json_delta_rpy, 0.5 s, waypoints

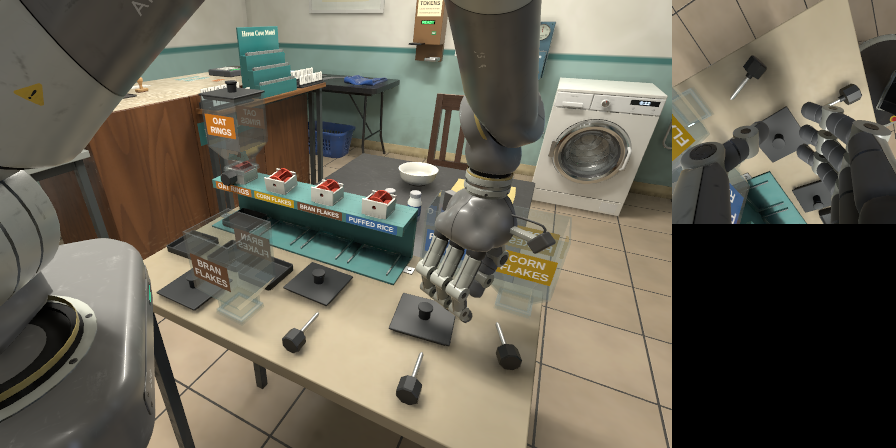R 603 49 128, -1 0 -100, -99 -14 1, 37, tips 0 -31 176, 30 29 178, 0 30 178, -30 29 178. Base. Camera 224 -300 512, 35 80 -48, 91 -40 0

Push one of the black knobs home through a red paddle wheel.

{"arm": {"position": {"x": 52.6, "y": -80.1, "z": -45.5}, "rotation": {"roll": 0.2, "pitch": -0.3, "yaw": -6.0}, "thumb": {"thumb_x": 0.0, "thumb_y": -0.1, "thumb_z": -0.1}, "index": {"index_x": 0.0, "index_y": -0.2, "index_z": -0.3}, "middle": {"middle_x": 0.0, "middle_y": -0.5, "middle_z": 0.3}, "ring": {"ring_x": 0.0, "ring_y": -0.3, "ring_z": 0.0}}, "base": {"forward": 0.5, "left": 0.0, "turn_left": 0.0}}
